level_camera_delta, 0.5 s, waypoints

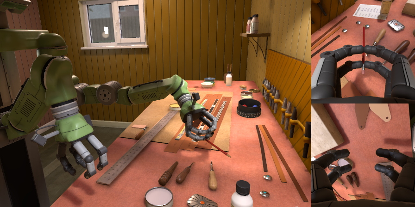R -182 319 488, 23 97 -12, -76 25 59, 49, tips 18 -33 132, 18 32 132, -18 32 132, -18 -33 132. L 165 345 715, 36 56 -75, -92 10 -37, 0, tips 19 8 130, 18 -5 130, -18 -7 131, -18 9 131. Camera 433, -1 29 96, 100 4 0

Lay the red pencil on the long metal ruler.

R500500500500500500501t500500500i500500500m500500500r500500500 L394507528500536499500t500498499i500503498m500505497r500495497
